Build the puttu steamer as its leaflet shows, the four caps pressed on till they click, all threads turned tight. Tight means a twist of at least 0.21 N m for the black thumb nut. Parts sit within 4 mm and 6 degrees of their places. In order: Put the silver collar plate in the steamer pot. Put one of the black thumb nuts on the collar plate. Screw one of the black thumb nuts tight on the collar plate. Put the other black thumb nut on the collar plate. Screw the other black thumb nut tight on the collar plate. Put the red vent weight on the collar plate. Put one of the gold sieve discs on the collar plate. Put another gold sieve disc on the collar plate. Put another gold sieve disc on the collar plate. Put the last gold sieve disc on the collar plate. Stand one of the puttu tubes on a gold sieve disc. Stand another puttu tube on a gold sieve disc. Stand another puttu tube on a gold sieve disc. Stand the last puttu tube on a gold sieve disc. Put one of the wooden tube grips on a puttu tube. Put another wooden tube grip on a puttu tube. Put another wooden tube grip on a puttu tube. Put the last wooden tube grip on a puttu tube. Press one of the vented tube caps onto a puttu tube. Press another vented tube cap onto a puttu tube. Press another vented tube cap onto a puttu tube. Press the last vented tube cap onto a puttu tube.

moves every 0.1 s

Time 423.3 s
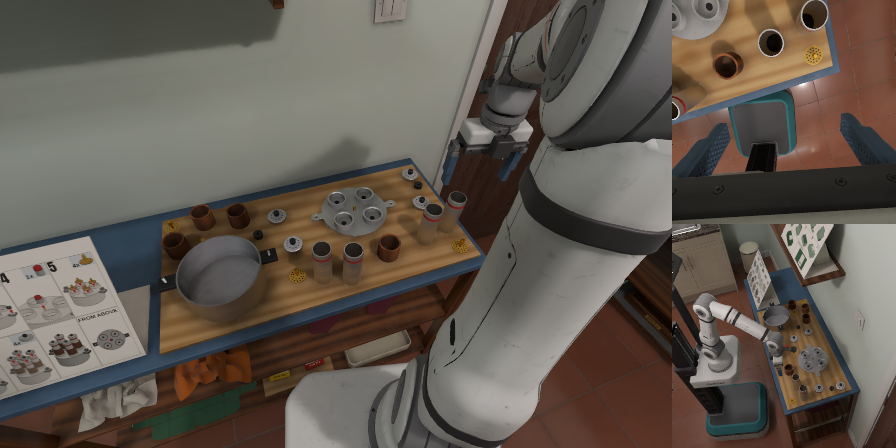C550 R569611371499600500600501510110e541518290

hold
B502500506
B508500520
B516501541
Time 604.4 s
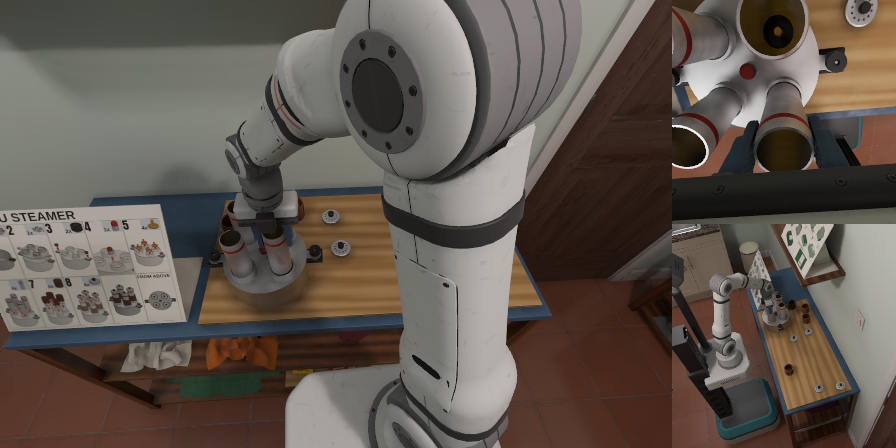C550 R467636348500600499600500506047e513520292

R500511500
R500510500
R500507500
R500504500
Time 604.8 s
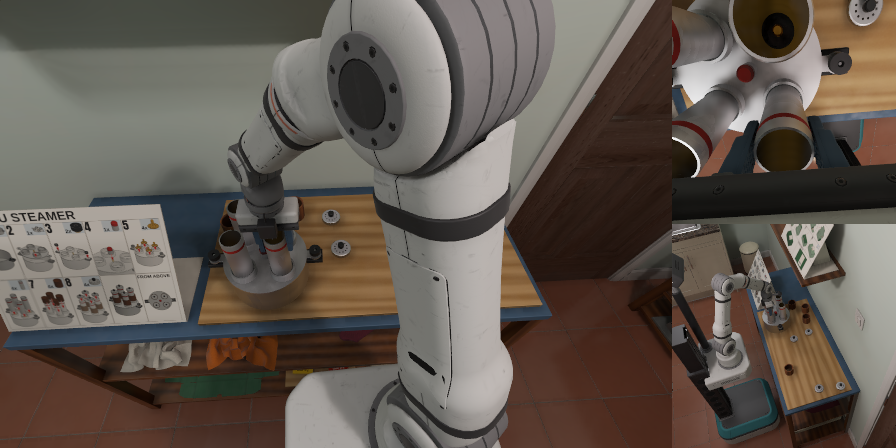C550 R467640348500600499600500506047e512521294

hold
hold
R500501500500500500513
hold
hold
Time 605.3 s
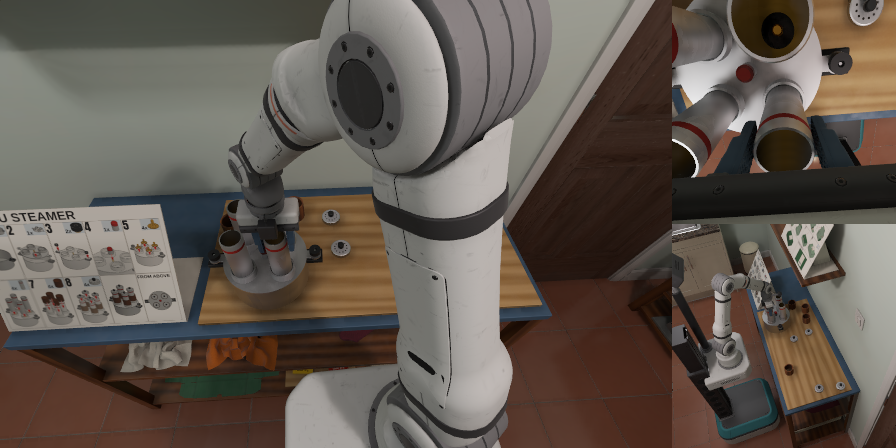C550 R467640348500600499600500506057e511521295

hold
R500499500
hold
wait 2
R500484500
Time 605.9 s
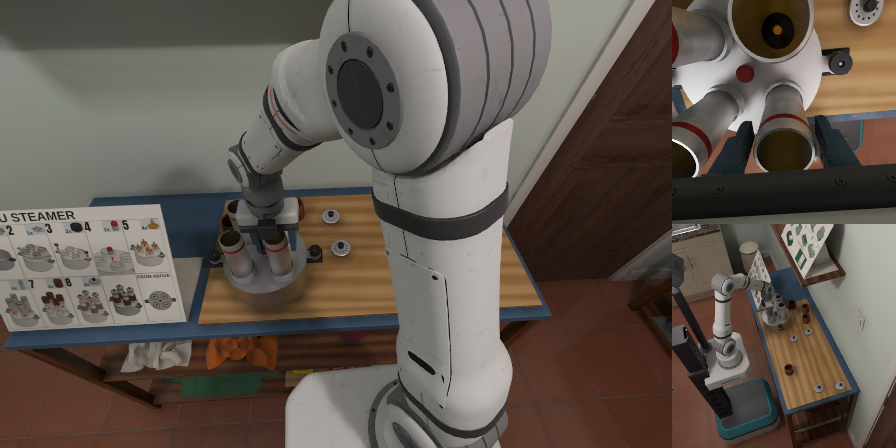C550 R467640348500600499600500506060e511521294

R499467501
R497453504
R492452509
R481462521
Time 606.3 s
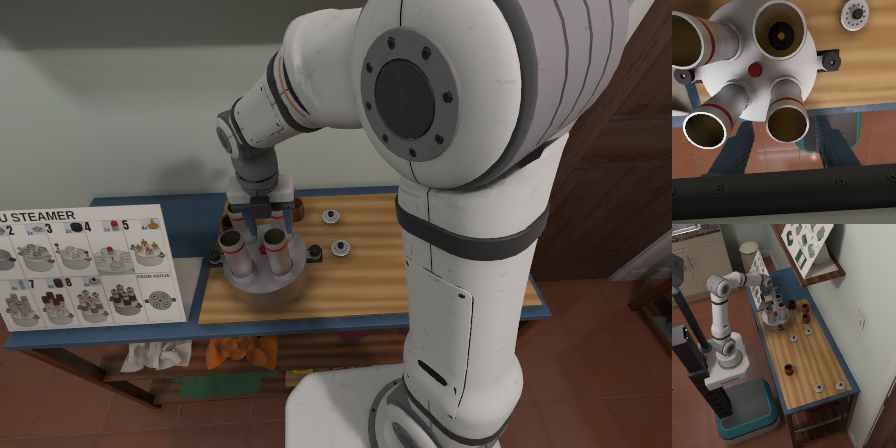C550 R466627349500600499600500506060e516519289

R471477532500500500520
R464495539
R462506541
R463513540
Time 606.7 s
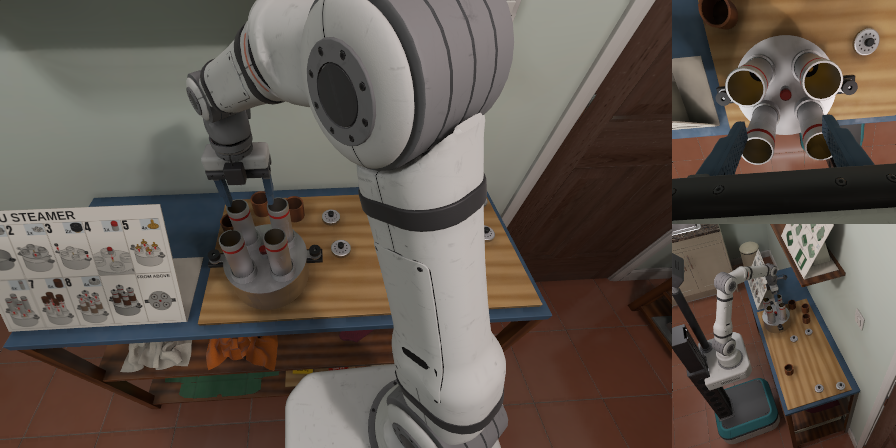C550 R453619364500600499600500506079e507524299

R463515540
R463517540
R464517539
R465520538501500500500
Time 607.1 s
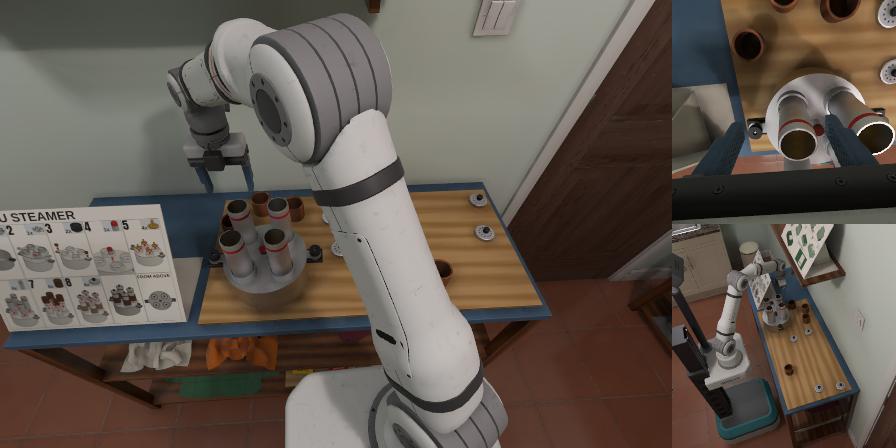C550 R440625378500600499600500506080e494535314

R467524536
R471534531
R477542525
R484550517
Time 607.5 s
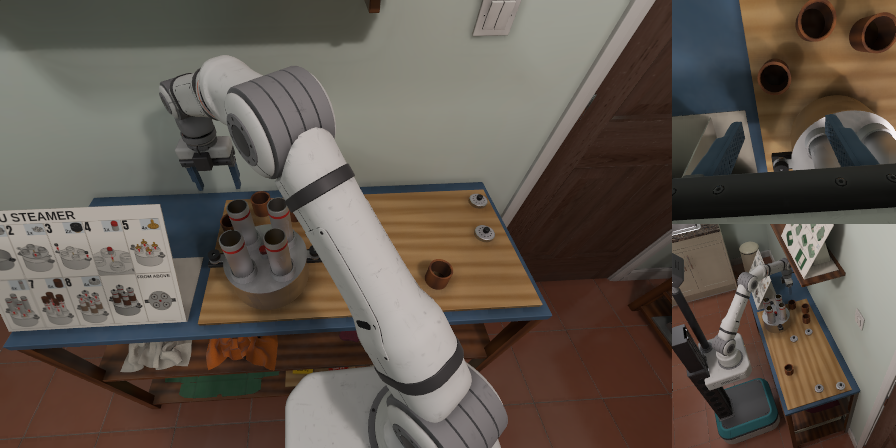C550 R427636391500600499600500506080e483551326

R490553511
R495553506
R498550503
R500540501
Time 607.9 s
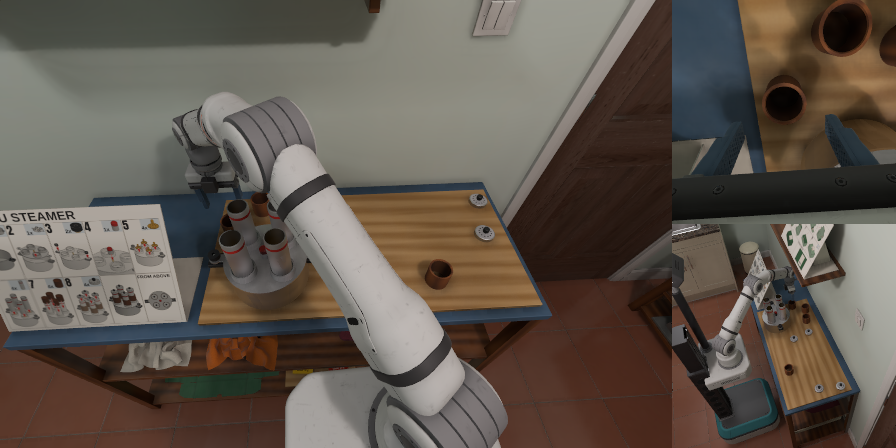C550 R423659396500600499600500506080e478562333

R500529500
R500514499
R500505499
hold
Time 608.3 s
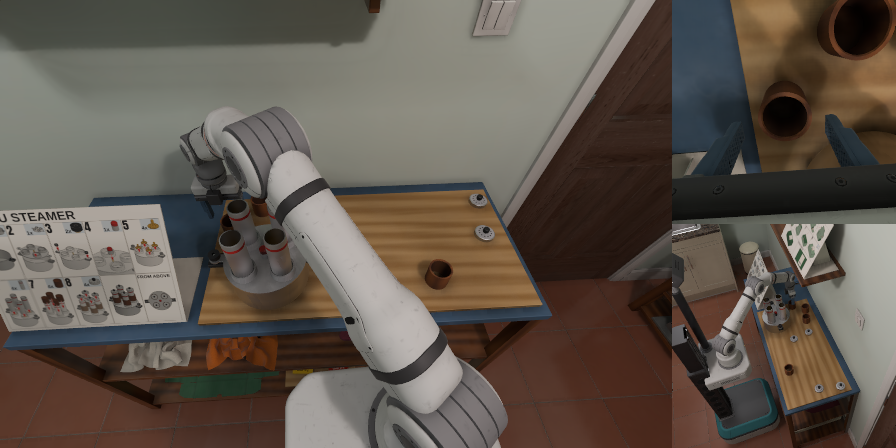C550 R423667396500600500600500506080e477566334

hold
R501506501
R501512501
R501518501
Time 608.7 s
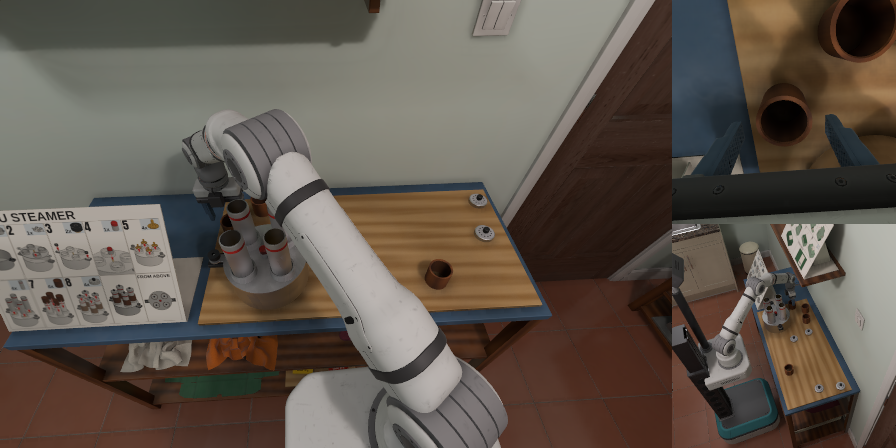C550 R423670396500600500600500506080e476567335

R500518500
R500516499
R500513499
R500507500
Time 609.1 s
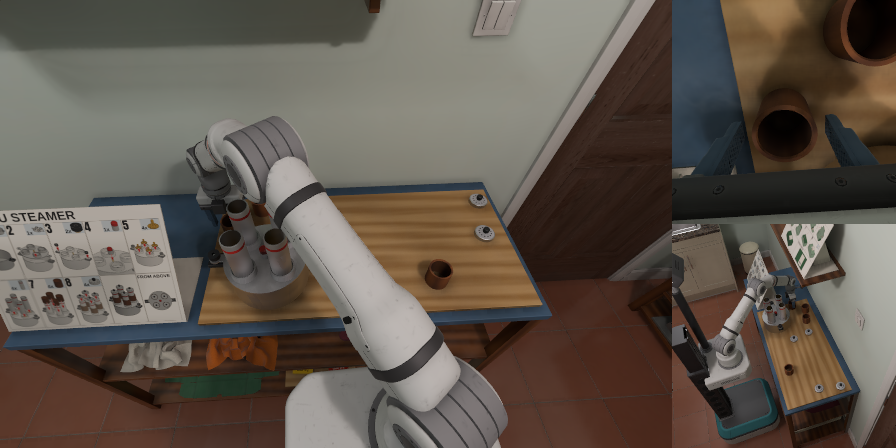C550 R423676396500600500600500506080e475570336

hold
hold
R501500500500500500466
hold
hold
